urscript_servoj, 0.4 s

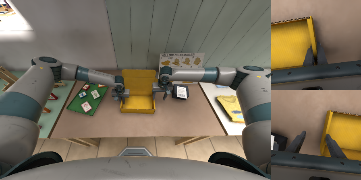R joints 75 39 -98 112 72 -81 77, 524 -183 913, 0 -4 -100, 2 100 -4, 71. L joints 79 25 -116 102 72 -63 81, 531 108 835, 1 0 -100, 3 100 0, 9. Torso joints 830. Base. Head 0 53. Camera 126 0 1547, 60 0 -80, 0 -100 0
servoj([1.3042, 0.6723, -1.7058, 1.9473, 1.2493, -1.4170, 1.3455]) # right
rq_move(113) # right
servoj([1.3836, 0.4425, -2.0230, 1.7731, 1.2582, -1.0973, 1.4192]) # left
rq_move(237) # left
set_torso([0.830])
set_base([0.000, 0.000, 0.0000])
set_head([0.0016, 0.9212])

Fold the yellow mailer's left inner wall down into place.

servoj([1.2936, 0.6524, -1.7262, 1.9294, 1.2280, -1.4318, 1.3614]) # right
rq_move(111) # right
servoj([1.3960, 0.4456, -2.0243, 1.7783, 1.2796, -1.0988, 1.4111]) # left
rq_move(158) # left
set_base([0.000, 0.000, -0.0001])
set_head([0.0035, 0.9209])
